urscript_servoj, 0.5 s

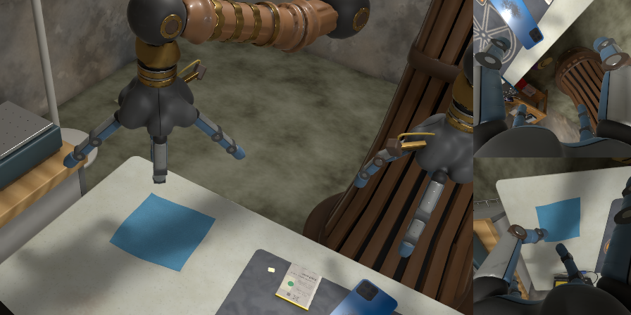R joints 15 24 8 82 -4 -106 -63, 668 -459 896, -1 0 -100, 76 64 -1, 30, tips 0 -25 179, 146 0 157, 0 25 179, -146 0 157. L joints -29 7 -4 107 0 -114 123, 497 -25 909, 0 0 -100, 0 -100 0, 195, tips 0 110 179, 110 0 179, 0 -110 179, -110 0 179. Torso joints 527. Camera 1195 -78 1479, -70 -31 -65, -49 87 11
servoj([0.2534, 0.4160, 0.1444, 1.4255, -0.0617, -1.8476, -1.1025]) # right
rq_move(216) # right
set_thumb([0.000, -0.025, 0.179]) # right
set_index([0.146, 0.000, 0.157]) # right
set_middle([0.000, 0.025, 0.179]) # right
set_ring([-0.146, 0.000, 0.157]) # right
servoj([-0.5072, 0.1238, -0.0698, 1.8588, 0.0071, -1.9812, 2.1497]) # left
rq_move(0) # left
set_thumb([0.000, 0.110, 0.179]) # left
set_index([0.110, 0.000, 0.179]) # left
set_middle([0.000, -0.110, 0.179]) # left
set_ring([-0.110, 0.000, 0.179]) # left
set_torso([0.527])

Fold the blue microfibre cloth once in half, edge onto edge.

servoj([0.1550, 0.5322, 0.2160, 1.0759, -0.1084, -1.5914, -0.5533]) # right
set_middle([0.000, 0.024, 0.179]) # right
servoj([-0.5076, 0.1234, -0.0700, 1.8600, 0.0075, -1.9818, 2.1505]) # left
